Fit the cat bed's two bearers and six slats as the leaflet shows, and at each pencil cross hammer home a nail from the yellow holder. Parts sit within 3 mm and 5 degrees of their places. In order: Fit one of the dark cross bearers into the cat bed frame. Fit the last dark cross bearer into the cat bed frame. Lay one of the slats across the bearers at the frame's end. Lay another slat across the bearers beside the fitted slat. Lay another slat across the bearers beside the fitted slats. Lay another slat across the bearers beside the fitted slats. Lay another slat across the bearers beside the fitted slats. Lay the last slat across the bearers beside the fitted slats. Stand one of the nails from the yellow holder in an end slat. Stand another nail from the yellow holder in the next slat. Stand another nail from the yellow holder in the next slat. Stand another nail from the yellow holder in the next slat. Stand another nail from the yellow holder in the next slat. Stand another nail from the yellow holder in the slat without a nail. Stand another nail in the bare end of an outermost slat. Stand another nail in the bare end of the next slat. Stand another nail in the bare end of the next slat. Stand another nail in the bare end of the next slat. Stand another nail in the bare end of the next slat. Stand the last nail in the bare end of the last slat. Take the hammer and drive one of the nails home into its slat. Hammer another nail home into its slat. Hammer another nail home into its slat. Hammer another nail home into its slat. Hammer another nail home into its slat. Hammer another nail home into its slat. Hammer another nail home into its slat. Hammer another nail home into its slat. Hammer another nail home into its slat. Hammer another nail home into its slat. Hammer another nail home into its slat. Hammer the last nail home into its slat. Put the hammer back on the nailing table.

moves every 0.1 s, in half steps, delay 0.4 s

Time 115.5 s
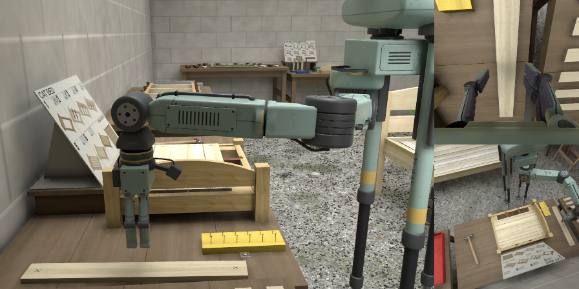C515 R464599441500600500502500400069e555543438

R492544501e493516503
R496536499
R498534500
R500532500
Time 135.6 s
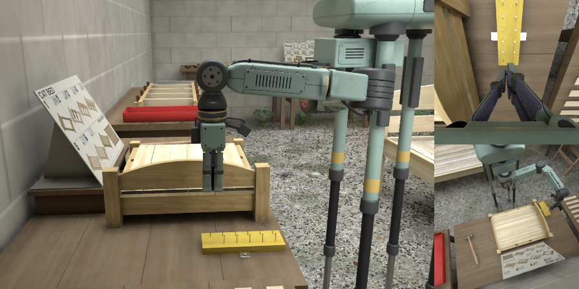C515 R501583473500600499507499400002e590533483

R539496597e533486509
R541502602e529488509
R541508600500500500500e527490508
R540518593498500500500e519492507
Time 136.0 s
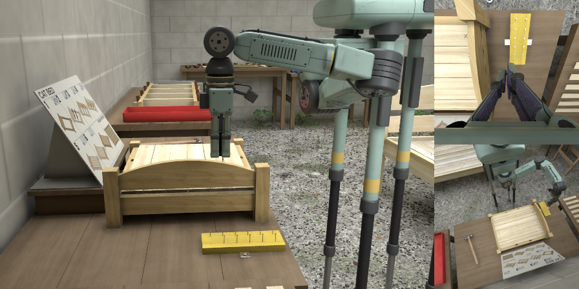C515 R506568486500600499507499400002e595525486

R527546569e512508500
R514566537e505524493
R504566513e502528490
R501548504
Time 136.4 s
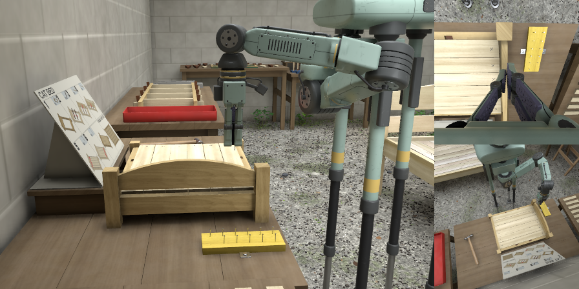C515 R514568506500600497507497400002e601522488

R500522502
hold
R500500500
hold
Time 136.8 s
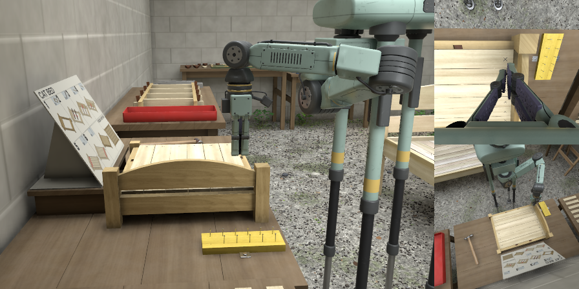C515 R518579515501600496507496400002e602525487

R500504500
R500516500
R500532500
R502544502
R502550502
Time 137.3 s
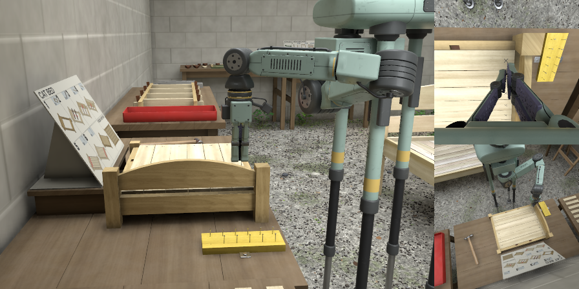C515 R518582515500600496507496400002e602526487

R502542500e500512498
R500532500
R500522500
R500518500
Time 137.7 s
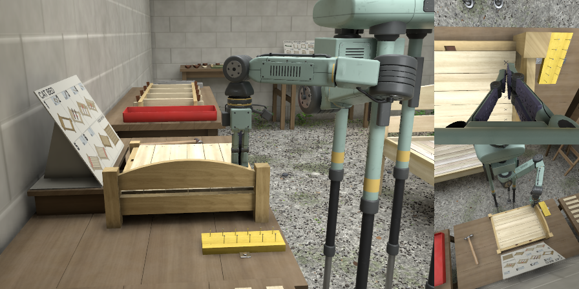C515 R518588515500600497507497400002e602529486

R500512498
R501514496
hold
R501516496
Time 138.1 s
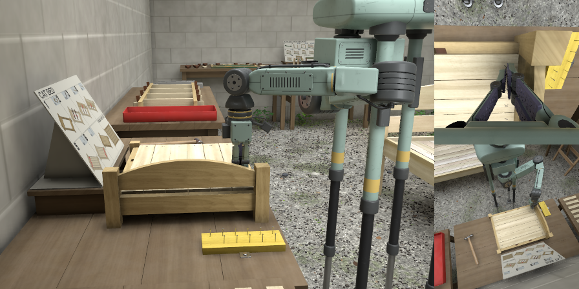C515 R518595516500600497507496400002e602532485

R501516496
hold
hold
R501518496
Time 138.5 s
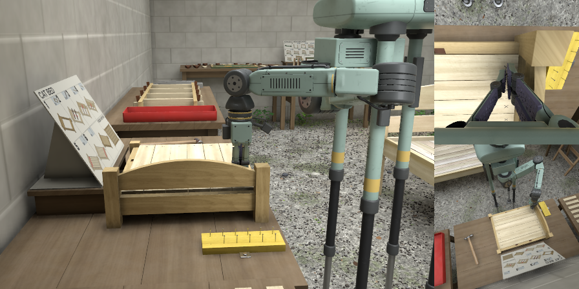C515 R518595515500600497507497400002e602532485

R501520494
R501522494
R503524494
hold
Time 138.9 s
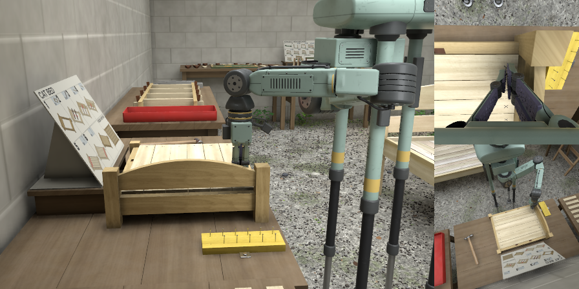C515 R518595515500600497507497400002e602532485

hold
R501522496
hold
hold
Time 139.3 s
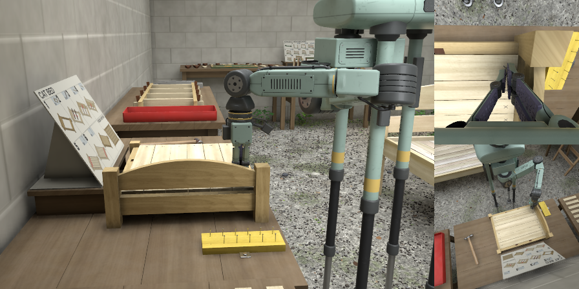C515 R518596515500600497507497400002e603533485

R501524494
R503526494
R503528494
R503530494
hold
R501530494
hold
R501530494
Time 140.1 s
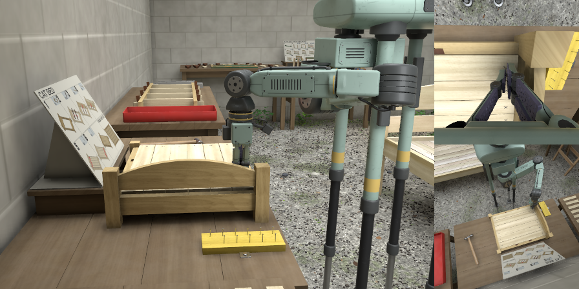C515 R518596515500600497507497400002e603533485

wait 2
R501526494
R503522496500500500500
R500518498
R500512498502500500500
R500510498
R500506500502500500510
hold
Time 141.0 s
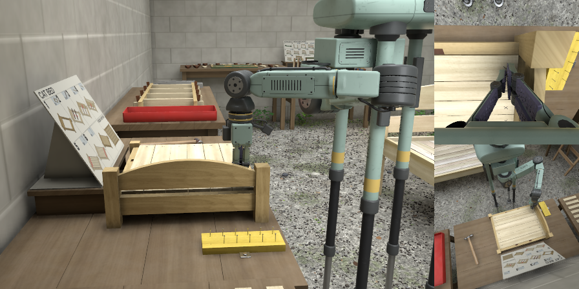C515 R518596515500600497507497400002e603533485

hold
hold
R502496500
R500484500
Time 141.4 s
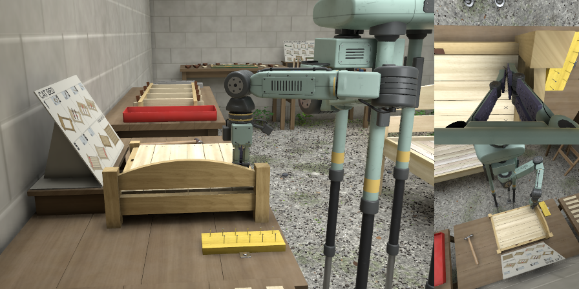C515 R518596515500600499507499400007e603534485

R500470500
R500456500e501474506
R500444500
R500424498
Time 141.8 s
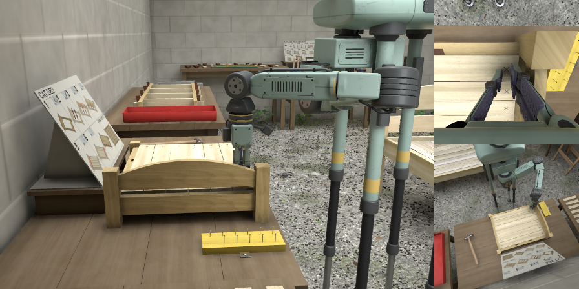C515 R518596515500600499507499400016e603534485

R499412494
R491420468e498468510
R482440436e495480505
R476470411e490498498
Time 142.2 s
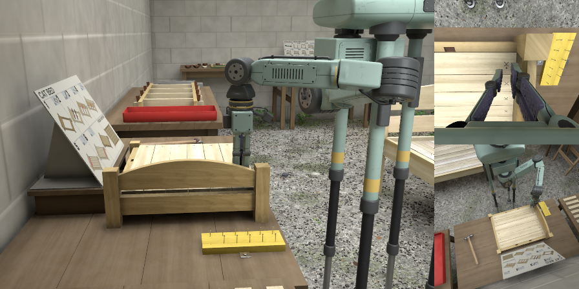C515 R518586515500600498507498400016e604530486

R472494398502500498500e485510494
R470510394e481518491
R470520394e480524489
R473538401e478526488
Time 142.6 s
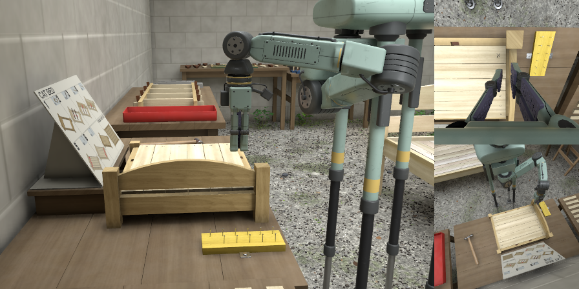C515 R516571506500600499507499400016e604524488

R476558411e480532489
R479580426e484544487
R483592441e488550488
R489594456e491546491
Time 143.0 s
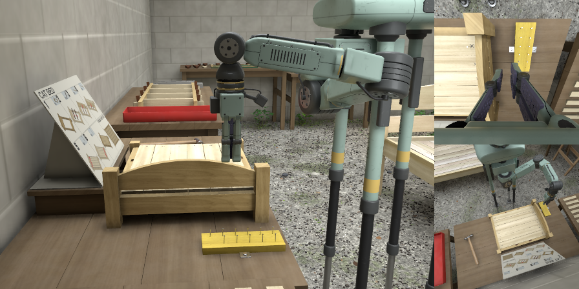C515 R510573485500600501507501400016e600527486

R492594464e493544493
R494574477500500502500
R494548485
R497524493
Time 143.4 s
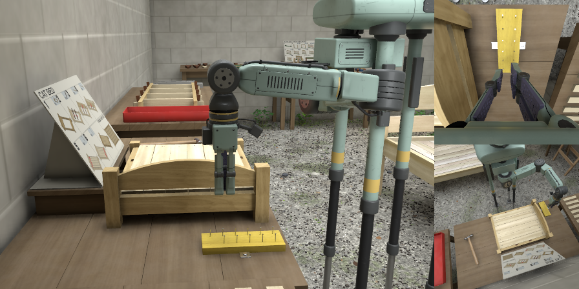C515 R507589471501600501507501400016e596535483

hold
hold
R500500500
R500502500
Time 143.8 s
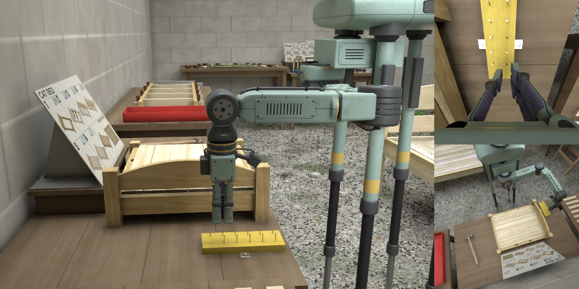C515 R505602466500600501507501400016e594543482

R500510500
R500522500
R498536500
R498542500
R498540500
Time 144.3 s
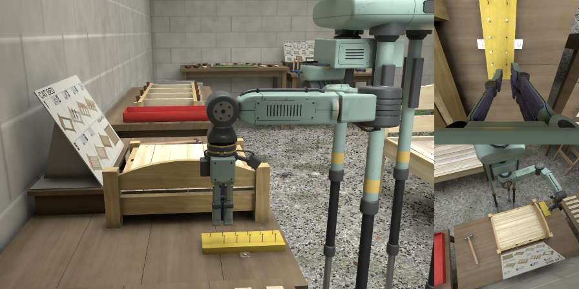C515 R505603466500600500507500400016e594544482

R500532500e500508500
R500526500e500504500
R500520500e500506500
R500512500e500508498
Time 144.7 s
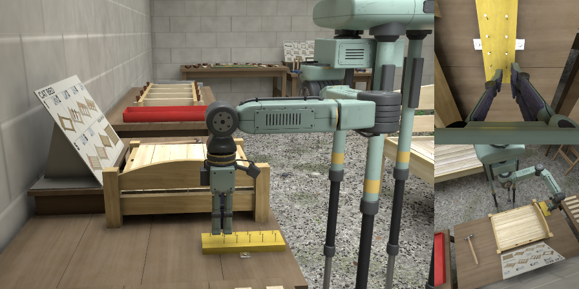C515 R505609466500600500507500400016e594547482

hold
hold
R502502500500500500484
R500500500
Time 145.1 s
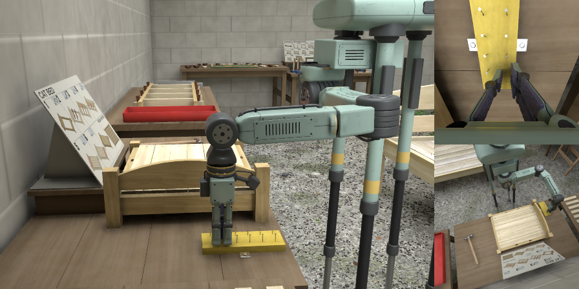C515 R505615466500600500507500400016e594549482

hold
hold
hold
hold
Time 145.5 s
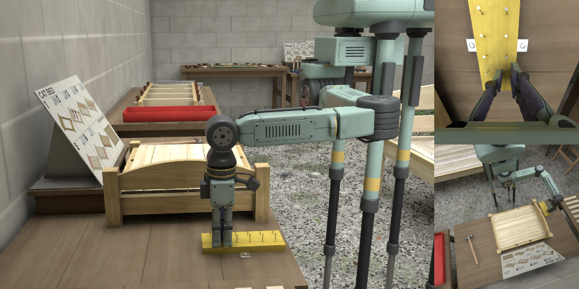C515 R505616466500600500507500400015e594550482

hold
hold
hold
hold
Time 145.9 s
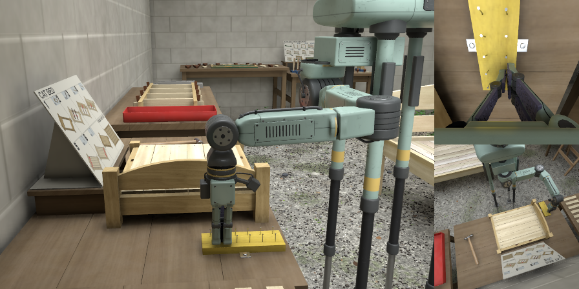C515 R505616466500600500507500400002e594550482

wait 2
R500486500
R500470500
R499454504
R500442510
R499424516e500460502
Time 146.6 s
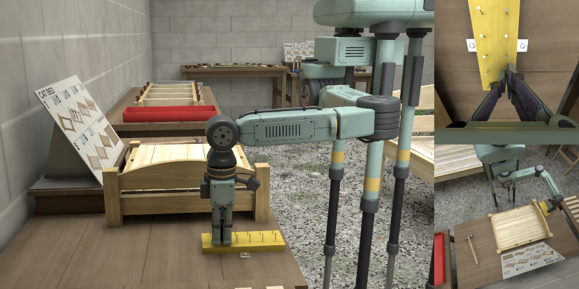C515 R505616466500600500507500400002e594550482

R500404522e499448504
R500392526e497442506
R499390530e494440509
R499394534
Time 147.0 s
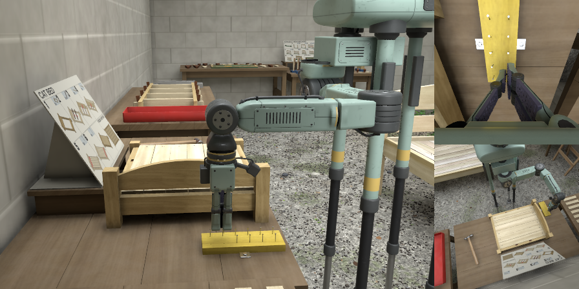C515 R505605467500600500507500400002e594546482

R497398544
R498418566500500498500e491456509
R496444588499500496500e488456510
R495472605e487466508
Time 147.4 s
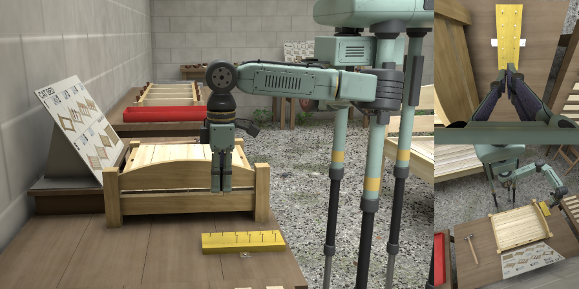C515 R505584473500600500507500400002e594535483

R497494611499500496500e481478505
R496504613499500496500e477480504
R497514611e471484503
R497542583500500498500e476502498
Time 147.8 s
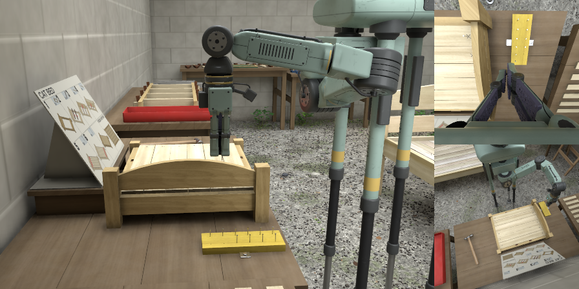C515 R504568488501600499507498400002e593525485

R498570548e485524492
R499570520
R499550506
R500526500
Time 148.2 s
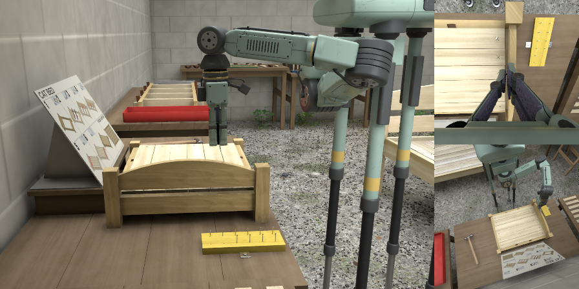C515 R503569510503600497507496400002e588520486

hold
R500500500
hold
R500502500
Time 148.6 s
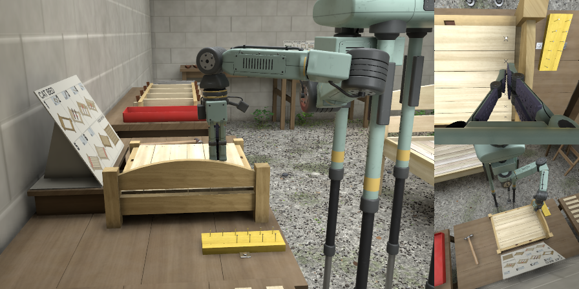C515 R503582514504600497507497400002e586525485

R500516500
R502532502
R502544502
R502548502e499518496
R502544502e498512498
R500532502
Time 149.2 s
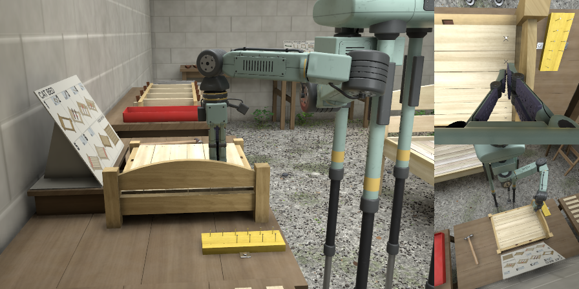C515 R503583514503600497507497400002e586526485

R500522500
R500518498
R501512496
R501514496
